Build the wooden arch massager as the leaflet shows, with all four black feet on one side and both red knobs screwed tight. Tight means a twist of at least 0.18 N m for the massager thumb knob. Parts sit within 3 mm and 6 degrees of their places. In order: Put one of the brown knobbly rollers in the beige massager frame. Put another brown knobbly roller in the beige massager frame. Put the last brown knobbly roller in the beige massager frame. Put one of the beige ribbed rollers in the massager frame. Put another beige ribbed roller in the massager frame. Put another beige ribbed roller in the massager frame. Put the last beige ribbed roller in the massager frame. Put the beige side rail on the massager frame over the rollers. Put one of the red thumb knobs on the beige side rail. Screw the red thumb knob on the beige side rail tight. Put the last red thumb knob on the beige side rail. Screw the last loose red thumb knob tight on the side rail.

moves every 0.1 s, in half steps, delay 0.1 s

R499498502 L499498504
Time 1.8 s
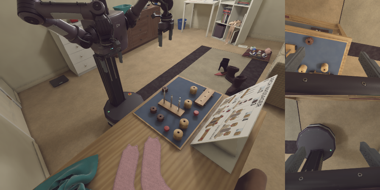C543 R451597420500600500437500422110e376518421 L533587467500600500563500578110e519517541

R499494502 L499494504
R499484504e504484499 L499484502e501486496
R499468504e504468499 L499470502e501470496
R499456504e504458499 L499458504e499460496
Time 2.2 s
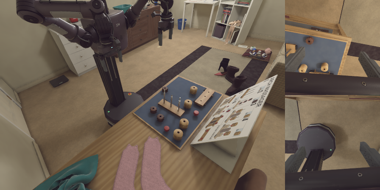C543 R452593420500600501437500422110e376515421 L533583467500600500563500578110e519513541

R499448504e505454504 L499448504e497458495
R499448502e505454504 L499448504e498458493
R499456502e506456500 L499456504e499460496
R499458502e506458500 L499460502e499460496
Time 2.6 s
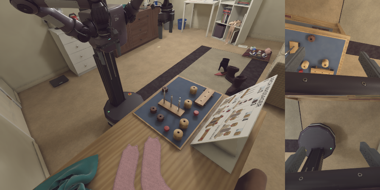C543 R452582420500600501437500422110e376505422 L533573467500600500563500578110e518504541

R499460504e504458499 L499460502e499462496
R499460504e504458499 L499458502e499462496
R499460504e505458497 L499460504e501462496
R499458502e505458497 L499460504e501462496
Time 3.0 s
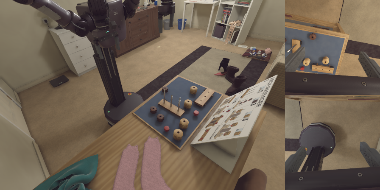C543 R452575420500600501437500422110e376498422 L533565467500600500563500578110e518497541

R499460502e507458498 L499462504e501462496
R499468504e505462495 L499468504e505464497
R499484504e506474493 L499482504e505478497
hold
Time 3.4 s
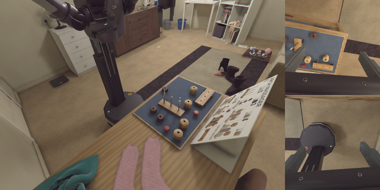C543 R452567420500600501437500422110e376490421 L533558467500600500563500578110e519488541

R499498502 L499500502
hold
hold
hold
B502498497
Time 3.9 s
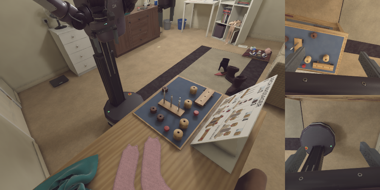C543 R452567420500600501437500422110e376489421 L533558467500600500563500578110e519487541

B509493489
B518485479
B525478469
B532471460
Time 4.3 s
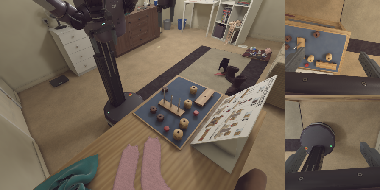C543 R448567414500600500434500425110e372488415 L532557457500600499566501575110e521487526

B538466453
B542462448
B543460445
L496496507 B544459444
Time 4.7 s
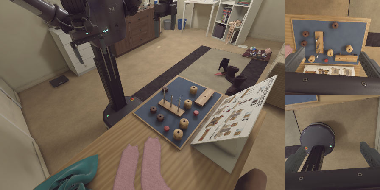C543 R437568389500600501425500434110e362489404 L525558422500600500575500566110e523487497

B543460445
B540463448
B536467453
B531472461
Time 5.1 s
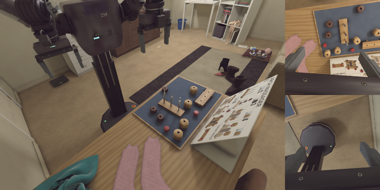C543 R413568360500600501414501449110e341489387 L506558376500600500586500551110e518487447

B525478469
B517485479
B509493489
hold
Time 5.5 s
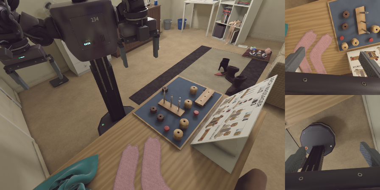C543 R401568348500600501410501456110e333488382 L495558356500600500590500543110e515487430

hold
hold
hold
hold
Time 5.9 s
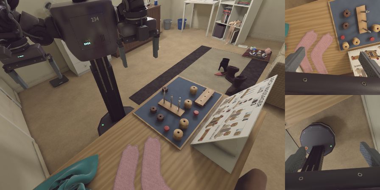C543 R402567350500600500410500456110e334488382 L496557358500600500590500543110e515487430

hold
hold
hold
L502504507500504500460
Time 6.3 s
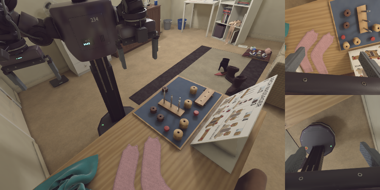C543 R401567348500600501410501457110e333489382 L495558356500600500590500543110e514487429

L508528508500530500460e498494506
L516558511500560500460e506494514
L523580515500582500460e520508512
L526594518499598502469
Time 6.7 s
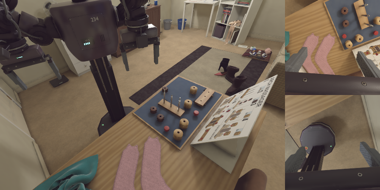C543 R401567349500600501410500457110e334488382 L497564357500600500598500521093e515486431

L526600520499604502500e541540495
R501498502 L526602520498604499500e549554489
L526602520498604499500e549562487
L526600520500606500500e546566486
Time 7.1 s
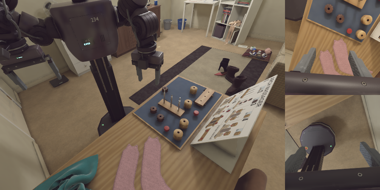C543 R401567349500600501410500457110e334489382 L502586361500600500585500447062e524494431

L526600520500606500500e541570487
L526600518500606500500e538574490
L526600518498606499500e533574493
L526600518498604499500e529574494
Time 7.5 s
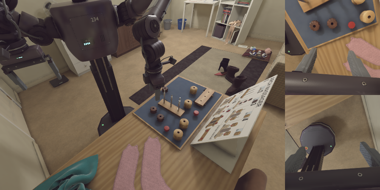C543 R401567349500600501410500457110e333489382 L509612365500600500510500401062e535514429

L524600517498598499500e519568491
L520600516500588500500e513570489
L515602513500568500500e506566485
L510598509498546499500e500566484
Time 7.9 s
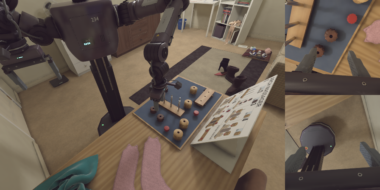C543 R402567349500600501410500457110e333489382 L514635368500600501444500417062e538528427

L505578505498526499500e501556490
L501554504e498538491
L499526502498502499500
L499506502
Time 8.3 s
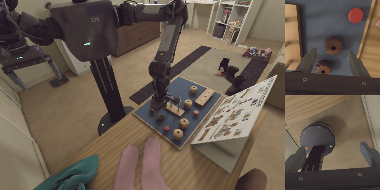C543 R402567349500600500410500457110e333489382 L515650369500600500431500428062e538537425

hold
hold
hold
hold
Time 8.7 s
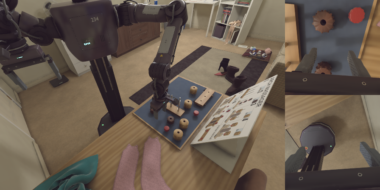C543 R401567349500600501410500457110e333489382 L515651369500600500431500428062e538537425

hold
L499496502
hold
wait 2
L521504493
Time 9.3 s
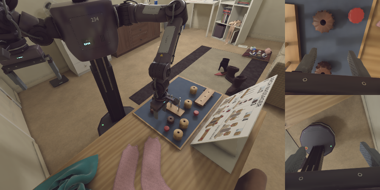C543 R401567349500600501410500457110e333489382 L515650369500600500431500428062e538537425

L544508483
L558512479
L560514477e495526495
L543520487e498532493
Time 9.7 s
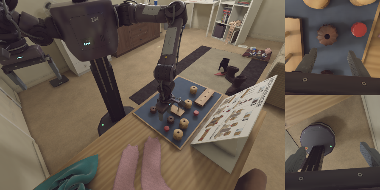C543 R401567349500600501410500457110e333489382 L523652365500600500431500428062e538538424

L522524496500500500500
L506514500
hold
hold
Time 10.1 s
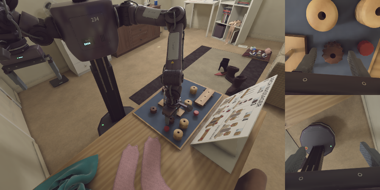C543 R402567349500600501410500457110e333489382 L530656363500600500431500428062e537543424

hold
L499498502500500500460
L499498502500500500460
L499500502500500500460
hold
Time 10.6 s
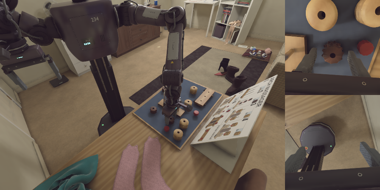C543 R402567349500600501410500457110e333489382 L529656363500600500431500428054e537543424

L499498502500500500460
L499498502500500500460
L499498502500500500490
L499498502500500500490
L499498502500500500490
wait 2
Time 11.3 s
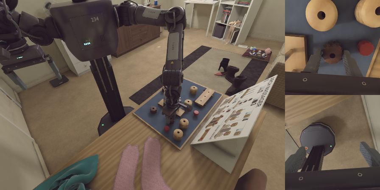C543 R401567349500600501410500457110e333489382 L529656363500600500431500428043e537543423

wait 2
L499472502
L499442502
L500420506
L502414515
